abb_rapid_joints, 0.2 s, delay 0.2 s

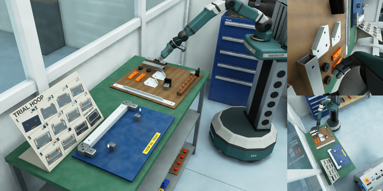R joints -8 55 78 -3 -67, 804 80 913, 54 -48 -69, 55 82 -14, 49, tips 15 15 124, 21 79 126, 4 79 126. Torso joints 647. Base. Camera 996 1807 1746, -4 -83 -55, -100 5 1
MoveAbsJ [-8.1,54.8,77.9,-3.4,-67.2], vmax, fine, tool0;
g_MoveTo 48.9;
Set_thumb [14.7,14.8,124.4];
Set_index [21.2,78.8,125.5];
Set_middle [4.1,78.7,125.5];
Set_torso [647.3];
Set_base [0.0,0.0,0.0];

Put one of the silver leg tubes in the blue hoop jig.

MoveAbsJ [-8.1,60.5,75.9,-7.1,-67.2], vmax, fine, tool0;
g_MoveTo 49.0;
Set_thumb [14.8,14.3,124.4];
Set_index [21.2,79.7,125.6];
Set_middle [4.1,79.0,125.5];
